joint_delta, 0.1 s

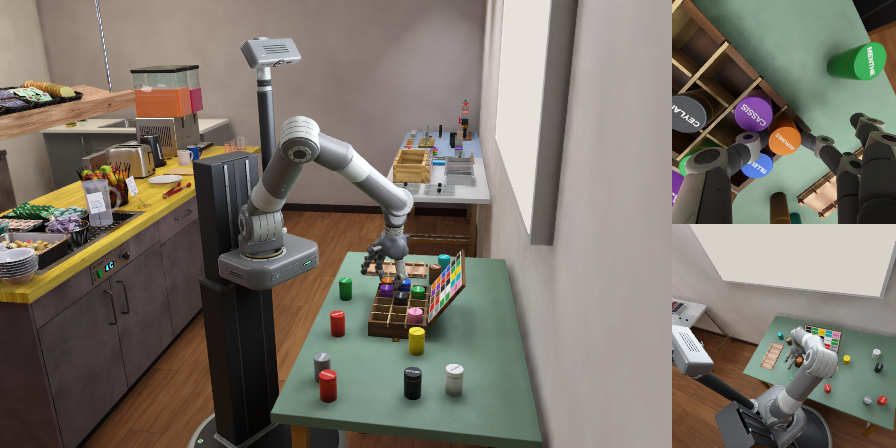R joints 20 38 68 125 -53 58 -110, 364 266 77, -14 4 -99, -96 24 15, 38, tips 0 -31 175, 30 95 176, 0 30 178, -30 95 176. Torso joints 753. Base. Camera 1391 -1097 864, -64 70 -33, 74 67 -3

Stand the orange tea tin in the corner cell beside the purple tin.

R498503497499499499500486t500501500i500501500m500499500r500500500 B500500500
